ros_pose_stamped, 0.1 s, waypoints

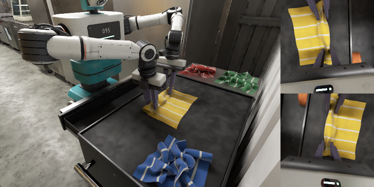R 480 -67 977, 2 20 -98, 100 4 3, 24. L 473 77 976, 5 -20 -98, -100 -5 -4, 24. Base. Camera 780 -538 1382, -52 67 -53, 79 61 0
right_pose: {position: {x: 0.4797, y: -0.0667, z: 0.9768}, orientation: {x: -0.687, y: -0.719, z: -0.081, w: 0.063}}
right_gripper: {position: 0.0243}
left_pose: {position: {x: 0.4727, y: 0.0771, z: 0.9759}, orientation: {x: 0.719, y: -0.686, z: 0.090, w: 0.056}}
left_gripper: {position: 0.0240}
base: {forward: 0.0000, left: 0.0000, turn_left: 0.000}

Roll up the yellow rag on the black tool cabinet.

right_pose: {position: {x: 0.4853, y: -0.0661, z: 0.9765}, orientation: {x: -0.687, y: -0.720, z: -0.078, w: 0.067}}
right_gripper: {position: 0.0173}
left_pose: {position: {x: 0.4798, y: 0.0776, z: 0.9739}, orientation: {x: 0.720, y: -0.686, z: 0.084, w: 0.063}}
left_gripper: {position: 0.0170}
base: {forward: 0.0004, left: 0.0000, turn_left: 0.000}
